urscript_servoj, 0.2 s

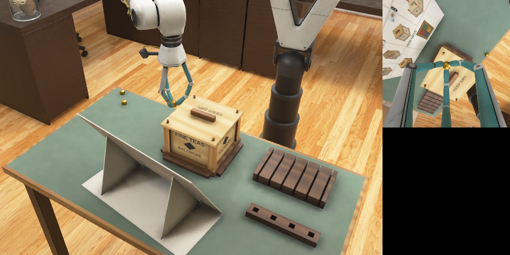R joints 82 71 -83 113 -93 91 50, 420 -295 1017, 0 0 -100, -99 12 0, 16, tips 0 -14 199, 13 8 199, -12 7 198. Torso joints 439. Base. Camera 1285 149 1691, -71 -32 -62, -41 91 0
servoj([1.4310, 1.2317, -1.4426, 1.9796, -1.6261, 1.5811, 0.8686])
rq_move(232)
set_thumb([0.000, -0.014, 0.199])
set_index([0.013, 0.008, 0.199])
set_middle([-0.012, 0.007, 0.198])
set_torso([0.439])
set_base([0.000, 0.000, 0.0000])

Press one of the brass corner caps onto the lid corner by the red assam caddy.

servoj([1.4812, 1.0360, -1.4491, 1.9498, -1.6057, 1.6278, 1.0336])
rq_move(254)
set_thumb([0.000, -0.003, 0.196])
set_index([-0.003, -0.001, 0.193])
set_middle([0.002, 0.001, 0.193])
